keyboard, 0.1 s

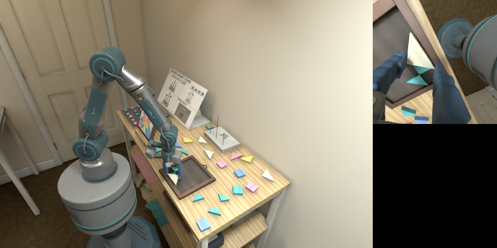R -106 801 763, -10 100 3, -97 -10 24, 59. Base. Camera 840, -1 55 84, 100 1 0

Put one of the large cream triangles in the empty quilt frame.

> f2 x6
